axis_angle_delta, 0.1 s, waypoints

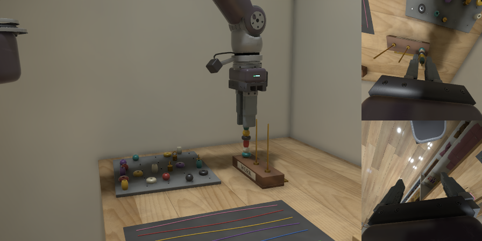R 326 -126 221, 0 0 -100, 0 100 0, 94. L 345 613 117, -1 -1 -100, -70 71 0, 21. Base. Camera 590 -124 291, -49 85 -21, 87 49 -4

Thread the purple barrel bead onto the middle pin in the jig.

right position: 0.0 0.0 0.0; rotation: 0.72 -0.69 0.06 0.1
left position: -2.1 -1.9 2.6; rotation: 0.37 0.07 -0.93 0.8
base: 0.0 0.0 -0.1
